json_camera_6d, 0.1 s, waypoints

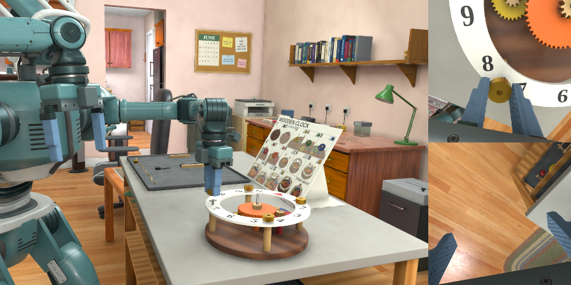R -253 12 702, 9 99 13, 36 -16 92, 110. L -5 123 979, -3 98 18, 54 17 -83, 25. Base. Camera 424, 3 -98 -17
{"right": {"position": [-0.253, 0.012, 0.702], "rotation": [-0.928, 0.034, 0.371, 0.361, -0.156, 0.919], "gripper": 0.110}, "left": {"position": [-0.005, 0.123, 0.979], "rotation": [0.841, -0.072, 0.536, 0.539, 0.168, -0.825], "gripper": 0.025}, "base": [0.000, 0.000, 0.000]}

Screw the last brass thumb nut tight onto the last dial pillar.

{"right": {"position": [-0.253, 0.012, 0.703], "rotation": [-0.928, 0.034, 0.371, 0.361, -0.156, 0.919], "gripper": 0.110}, "left": {"position": [-0.002, 0.125, 0.973], "rotation": [0.840, -0.073, 0.537, 0.542, 0.162, -0.825], "gripper": 0.000}, "base": [0.000, 0.000, 0.000]}
